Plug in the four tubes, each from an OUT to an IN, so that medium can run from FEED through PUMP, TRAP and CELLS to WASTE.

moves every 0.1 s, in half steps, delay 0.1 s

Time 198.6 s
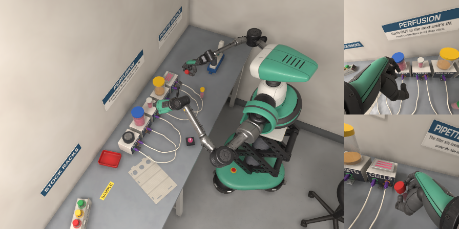C556 R520871581473592471425499566011t518529606i518564607m506544565r490542558l479541552e629826615 L482830484502593537600500494022t516479606i517427608m507457574r490459566l478461560e552816399

R489494461471500527500
R489496461469502526500
R487498461470502524500
R487498459469502526500i501496498e509532497
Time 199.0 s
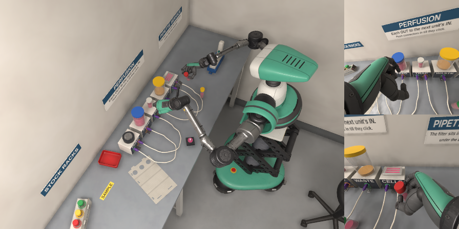C556 R517870574459579455425499566011t517529606i518564607m506544565r490542558l479541552e633832616 L482831484502593537600500494022t516479606i517427608m507457574r490459566l478461560e552816399

R485500458469502526500
R487502459472502525500
R490502466477500522500
R493502475483500516500t500504499m500500499r500500499
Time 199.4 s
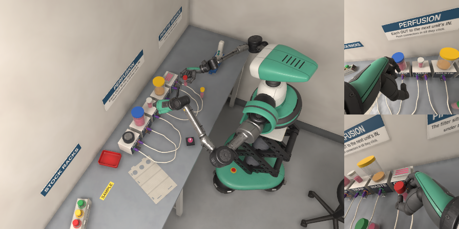C556 R513869563444557439426500567011t517529606i518564607m506544566r490542558l479541552e634840615 L482831484502593537600500494022t516479606i517427608m507457574r490459566l478461560e552817399

R495500488489502509500t499503499
R497500495
R500500500t500503499
hold
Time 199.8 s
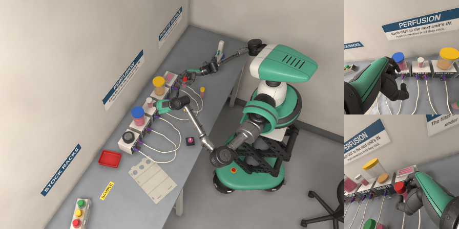C556 R512869561441549436427500568011t517529607i518564607m506544565r490542558l479541552e635845613 L482830484502593537600500494022t516479606i517427608m507457574r490459566l478461560e552817399

hold
hold
hold
R500508500
R502520501
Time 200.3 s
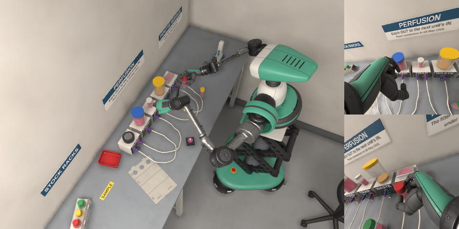C556 R512870561441549436427500568011t517529607i518564607m506544565r490542558l479541552e635845613 L482831484502593537600500494022t516479606i517427608m507457574r490459566l478461560e552817399

R502530501
R501534502
R500534500
R500534500
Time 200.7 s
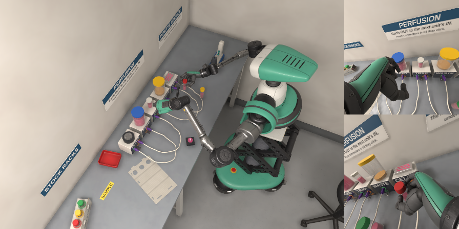C556 R513876561441550436427500568011t517529607i518564607m506544565r490542558l479541552e636848612 L482831484502593537600500494022t516479606i517427608m507457574r490459566l478461560e552817399

R500528500
R502522501e499504498
R500516500e498500499
R500512500e499504498
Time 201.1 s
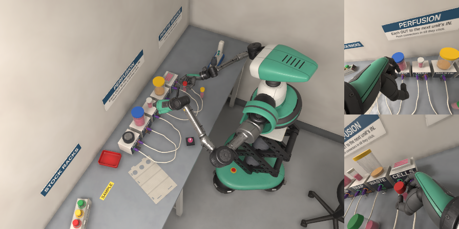C556 R513882561441549436427500568011t517529607i518564607m506544565r490542558l479541552e636851610 L482831484502593537600500494022t516479606i517427608m507457574r490459566l478461560e552817399

R501508498
R500504500
Ri500497499m500500501
hold
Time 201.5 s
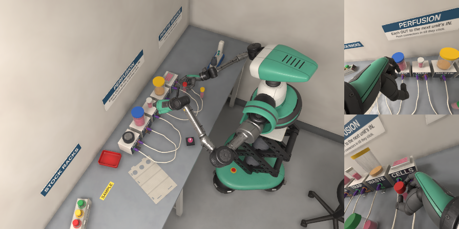C556 R512883561441549436427500568011t517529607i518564607m506544565r490542558l479541552e636852610 L482831484502593537600500494022t516479606i517427608m507457574r490459566l478461560e552817399

hold
Rt500502499i500498500r500500501l500500501
Rt499496501i499504500m500499504r500500503l501499503
Rt498490501i499510500m500499507r500499504l500499503
Rt498489501i498512500m500499508r500497505l500499506
Rt499492500i499509500m500500505r500498504
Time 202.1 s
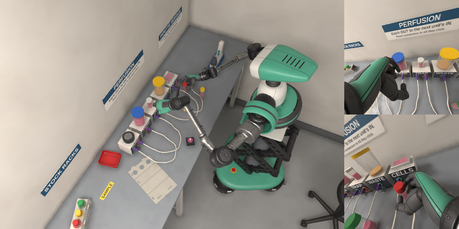C556 R513883561441550436427500568016t516525607i517569607m506543569r490542560l479540555e636852610 L482831484502593537600500494022t516479606i517427608m507457574r490459566l478461560e552817399

Rt500496499r500499503
Ri500501500r500500502
hold
Rt501500500r500501501
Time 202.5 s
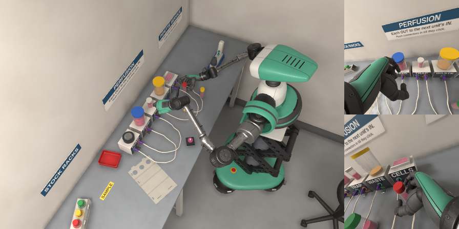C556 R512883561441550436427500568029t515517607i516577607m506543574r490540565l478539559e636852610 L482831484502593537600500494022t516479606i517427608m507457574r490459566l478461560e552817399

hold
R505496504
R513488512
R520474523502500499500
R527462529506498495500
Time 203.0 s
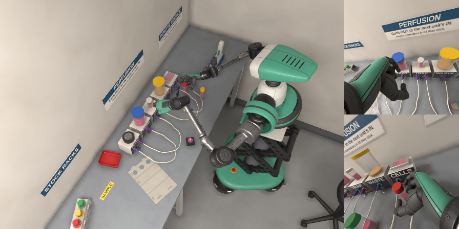C556 R514882563441550436427500568029t516517607i516577607m506543574r490540566l478539559e637851611 L482831484502593537600500494022t516479606i517427608m507457574r490459566l478461560e552817399

R529450530512498489500
R525444526520500483500
R520438523523500478500
R517436520524500476500
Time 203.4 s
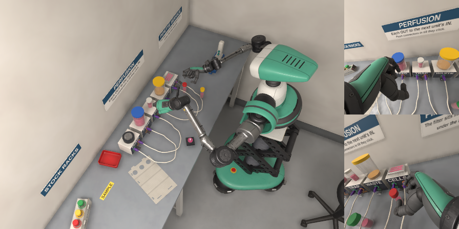C556 R520872569446561442427500568029t516517607i516577607m506543574r490540566l478539559e641841616 L482830484502593537600500494022t516479606i517427608m507457574r490459566l478461560e552817399

R516430517523498478500e488434511
R515430513521498479500e486440506
R511428512520498483500e485448502
R510428509517500484500e484454499
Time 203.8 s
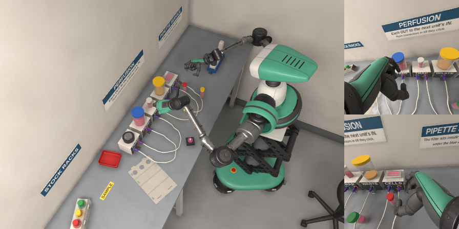C556 R523858573457576452426500568029t516517607i516577607m506543574r490540566l478539559e639828619 L482831484502593537600500494022t516479606i517427608m507457574r490459566l478461560e552817399

R508436509515500486500
R504450507512500489500
R503468505
R501486502502500499500
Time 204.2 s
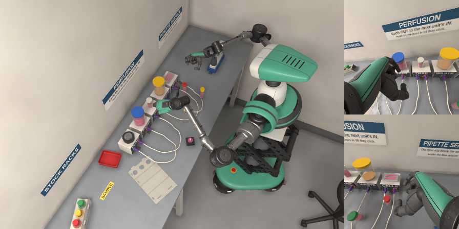C556 R525847575463584460426500568029t516517607i516577607m506543574r490540566l478539559e636820618 L482831484502593537600500494022t516479606i517427608m507457574r490459566l478461560e552817399

hold
hold
hold
hold
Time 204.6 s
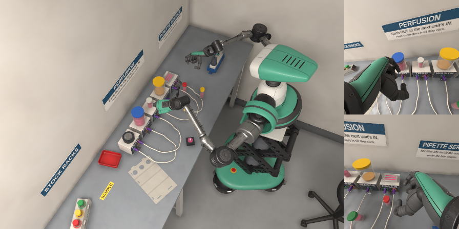C556 R525846575464584461426500568029t516517607i516577607m506543574r490540566l478539559e635819618 L482830484502593537600500494022t516479606i517427608m507457574r490459566l478461560e552817399

hold
hold
hold
hold
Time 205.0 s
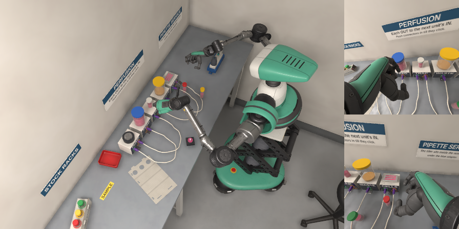C556 R525846575464584461426500568029t516517607i516577607m506543574r490540566l478539559e635819618 L482830484502593537600500494022t516479606i517427608m507457574r490459566l478461560e552817399

done
